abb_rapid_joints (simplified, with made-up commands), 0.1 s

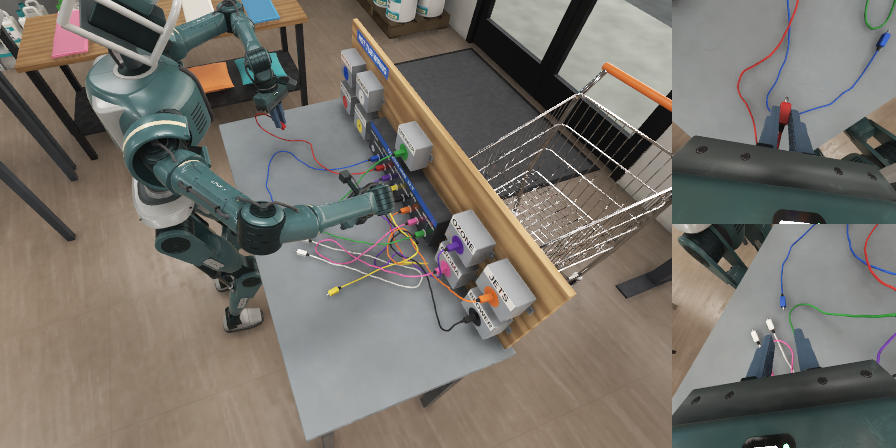R joints 102 64 -120 81 -44 89 -119, 404 -340 988, -38 53 -76, 81 59 1, 29. L joints 87 36 -88 126 -100 82 40, 364 59 1013, 14 -17 -97, -76 -65 0, 14. Torso joints 443. Base. Camera 190 -927 1824, 20 54 -82, 94 -35 1
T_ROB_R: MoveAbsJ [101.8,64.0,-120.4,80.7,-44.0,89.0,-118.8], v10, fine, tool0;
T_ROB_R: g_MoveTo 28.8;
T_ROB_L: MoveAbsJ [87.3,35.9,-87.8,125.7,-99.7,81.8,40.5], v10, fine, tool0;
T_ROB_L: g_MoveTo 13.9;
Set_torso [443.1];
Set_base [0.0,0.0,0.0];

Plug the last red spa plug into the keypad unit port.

T_ROB_R: MoveAbsJ [100.7,59.1,-120.3,78.5,-47.2,94.6,-128.9], v200, fine, tool0;
T_ROB_L: MoveAbsJ [85.7,43.7,-87.8,122.0,-103.0,78.9,39.8], v400, fine, tool0;
T_ROB_L: g_MoveTo 0.0;
